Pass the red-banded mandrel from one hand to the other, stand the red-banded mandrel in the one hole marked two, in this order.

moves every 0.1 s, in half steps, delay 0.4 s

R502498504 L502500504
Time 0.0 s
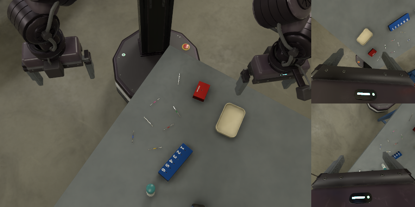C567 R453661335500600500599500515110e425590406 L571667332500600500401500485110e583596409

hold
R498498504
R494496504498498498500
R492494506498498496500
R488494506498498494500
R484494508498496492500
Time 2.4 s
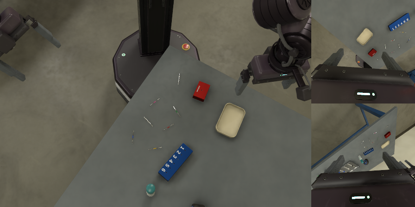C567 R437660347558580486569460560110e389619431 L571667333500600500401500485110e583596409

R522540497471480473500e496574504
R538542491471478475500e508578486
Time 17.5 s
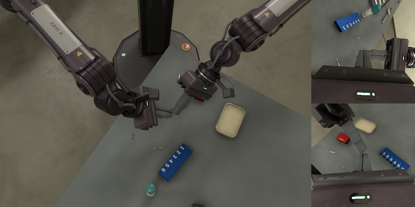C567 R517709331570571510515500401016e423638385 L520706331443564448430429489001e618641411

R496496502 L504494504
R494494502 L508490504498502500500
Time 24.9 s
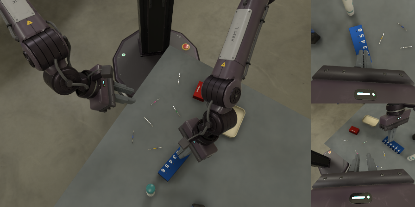C567 R490694338570571510515500401020e404631400 L525726304463591480452500588001e569640393

hold
L502498506500500500521
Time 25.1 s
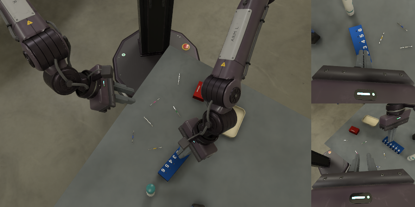C567 R490694338570571511515500401020e404631400 L525726304463591480452500588001e569640393

hold
hold
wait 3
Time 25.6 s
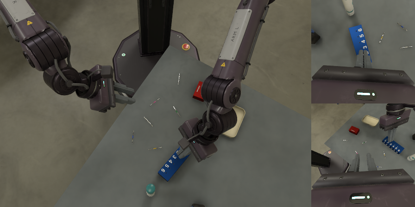C567 R490694338570571510515500401020e404631400 L525726304463591480452500588001e569640393

L504496504
L504490504
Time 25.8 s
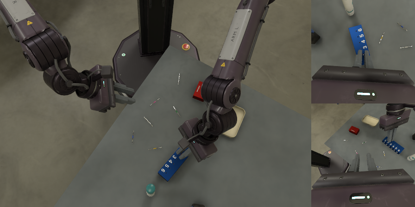C567 R490694338570571510515500401020e404631400 L525726304463591480452500588021e569640393

L502480506
L504460508
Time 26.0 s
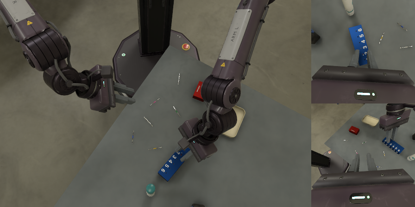C567 R490694338570571510515500401020e404631400 L525726304463591480452500588022e569640393

L506442508500500500540
L512426510500500500540
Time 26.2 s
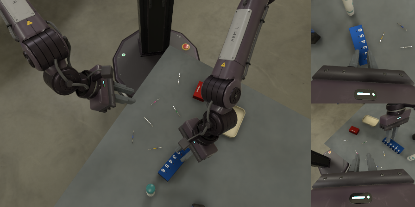C567 R490694338570571510515500401020e404631400 L525726304463591480452500588022e569640393

L518416515500500500540
L525412517500500500540
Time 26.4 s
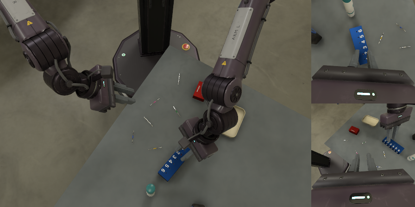C567 R490694338570571511515500401020e404631400 L526722304463591480452500588022e571637393

L527414517500500502540
L522432515500500502532
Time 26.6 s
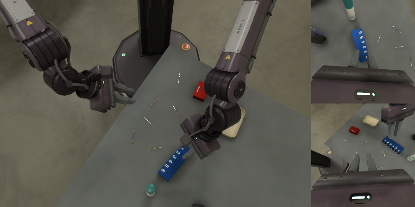C567 R490694338570571511515500401020e404631400 L526714305463591480452500588022e573632394

L514456512
L506478508
